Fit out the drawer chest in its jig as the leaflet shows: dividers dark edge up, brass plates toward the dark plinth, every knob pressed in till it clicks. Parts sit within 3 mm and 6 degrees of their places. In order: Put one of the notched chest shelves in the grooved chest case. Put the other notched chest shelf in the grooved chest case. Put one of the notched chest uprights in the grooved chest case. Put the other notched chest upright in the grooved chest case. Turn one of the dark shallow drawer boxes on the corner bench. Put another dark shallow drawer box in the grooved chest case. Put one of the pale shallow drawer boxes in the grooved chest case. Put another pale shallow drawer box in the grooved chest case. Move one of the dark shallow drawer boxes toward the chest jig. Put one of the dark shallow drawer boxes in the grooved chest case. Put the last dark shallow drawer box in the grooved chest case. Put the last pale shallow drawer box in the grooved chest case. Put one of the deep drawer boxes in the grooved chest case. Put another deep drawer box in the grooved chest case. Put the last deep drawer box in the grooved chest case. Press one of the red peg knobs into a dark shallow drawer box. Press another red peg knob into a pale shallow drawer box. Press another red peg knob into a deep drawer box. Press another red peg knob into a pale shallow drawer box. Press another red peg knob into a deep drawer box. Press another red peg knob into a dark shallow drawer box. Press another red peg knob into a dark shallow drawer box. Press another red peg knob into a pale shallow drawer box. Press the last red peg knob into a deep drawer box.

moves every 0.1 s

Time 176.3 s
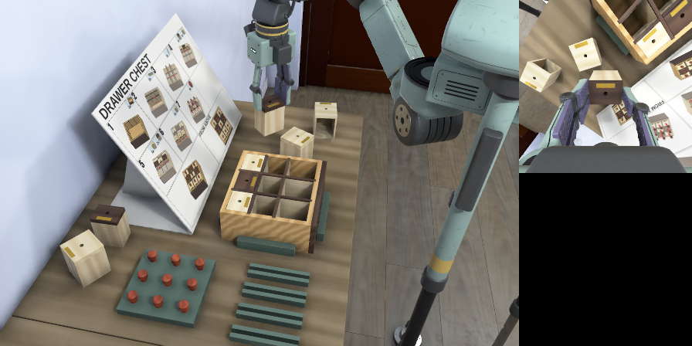C541 R507639470500600500422500438051e563603539

R505491443500460499500e452498479
R505496443499460500500e451501476
R505500449499464500500
R504502458499470500500
R503505471499479500500
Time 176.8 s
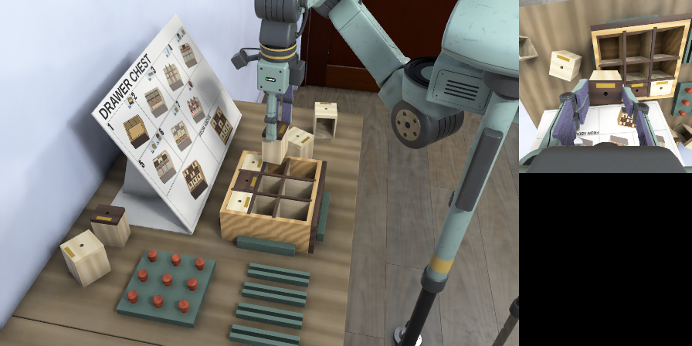C541 R509638444500600501474501403051e540602526

R501506484499489500500
R500505493499495500500
hold
hold
hold
R500502501
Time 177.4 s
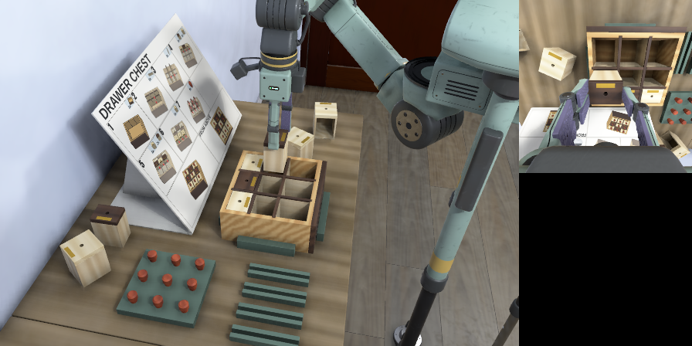C541 R509639441500600500481500402051e536603524

R500505501
R500506501
R500504501
R500502500
hold
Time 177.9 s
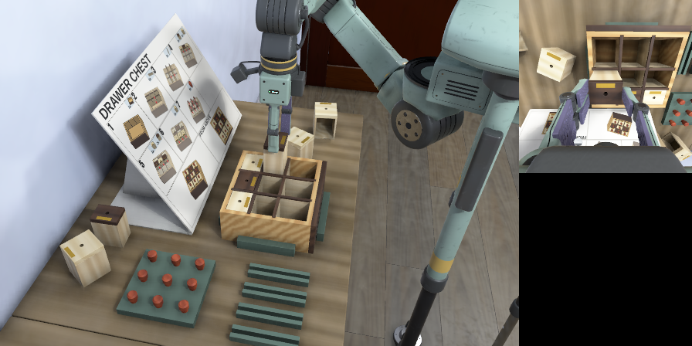C541 R509641441500600500480500402051e536604525

hold
hold
R500509500
R500519500
R500527500
R500528500e496514505
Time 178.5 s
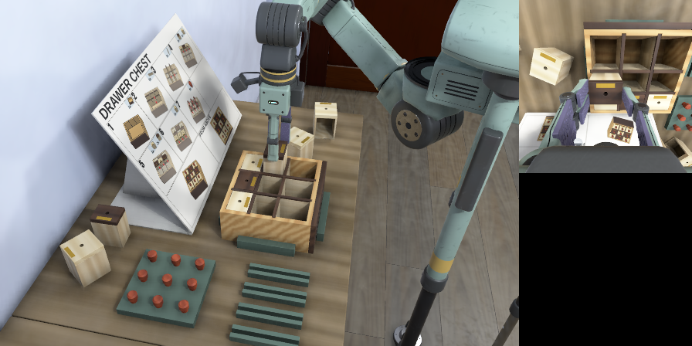C541 R509648441500600500480500402051e536607526

R500525500
R500518500
R500509500
hold
hold
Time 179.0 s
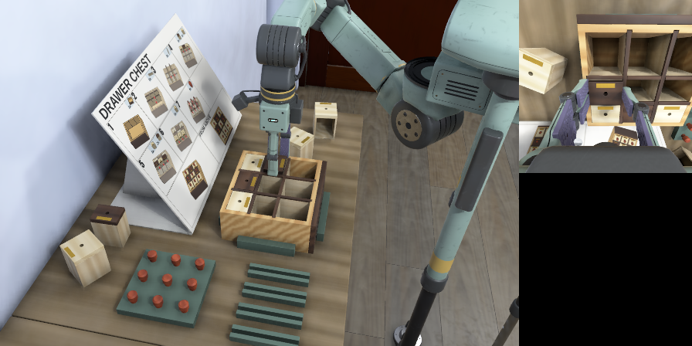C541 R509656441500600500481500402051e535610527

R500500500500500500514
R500500500500500500508
hold
hold
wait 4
R500499500
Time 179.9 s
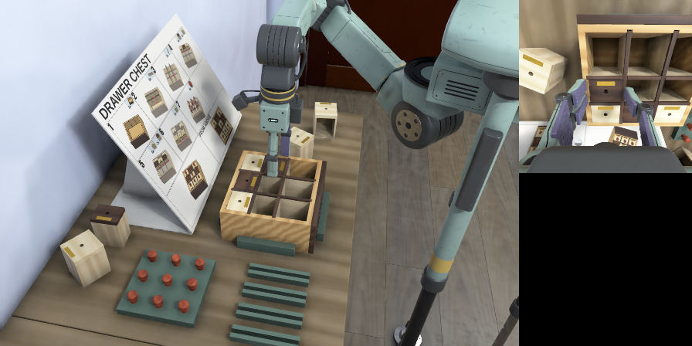C541 R509656441500600500481500402059e535610527

R500494500
R500489500
R500489500
R500491500
hold
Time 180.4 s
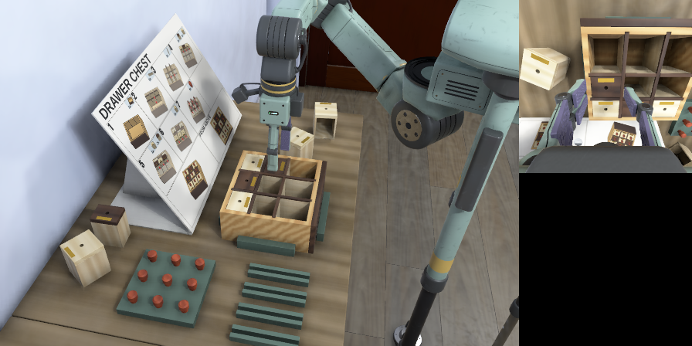C541 R509652441500600500480500402059e535608526

hold
R500500500
hold
B499500500
B491504503
B479511508
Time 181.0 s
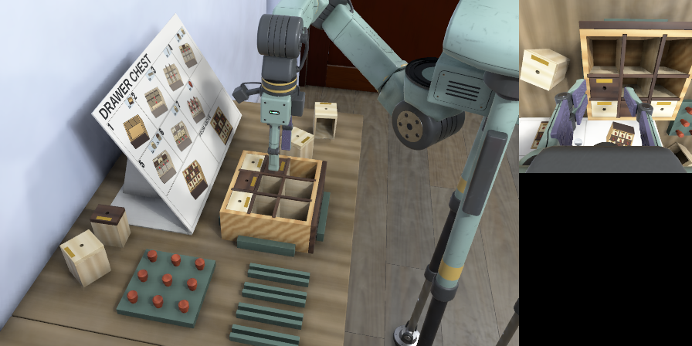C541 R511652439500600499481499402059e536608525

B470516512
B472515512
B484509507
hold
hold
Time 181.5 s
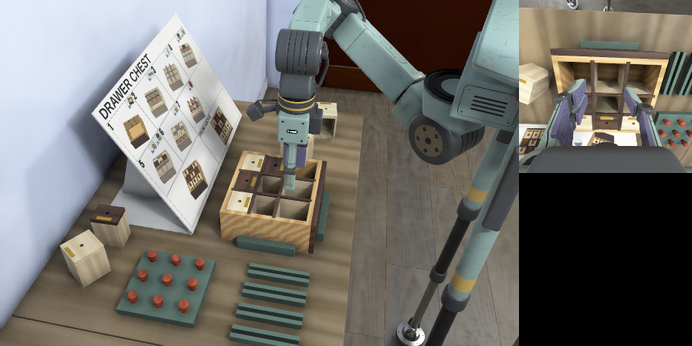C541 R517651427500600500484500401059e540608512

hold
hold
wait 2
B501502500
B506508500
B512518500
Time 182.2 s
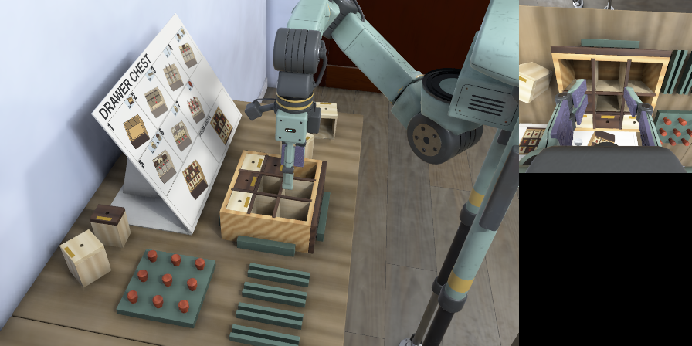C541 R516651427500600500484500401059e539608512

B516525500
B516525500
B513519500
hold
hold
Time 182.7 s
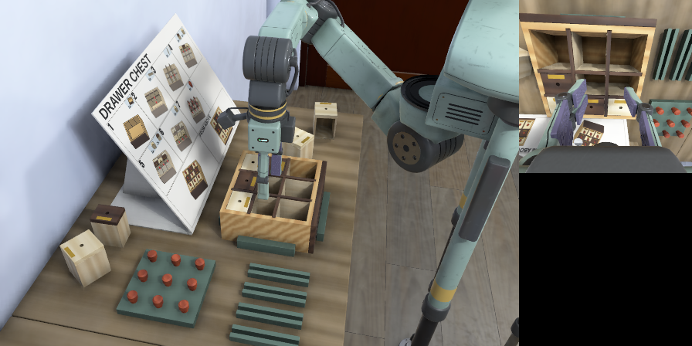C541 R504652420500600500484500401059e528608506

hold
hold
hold
hold
R499499499500499500505
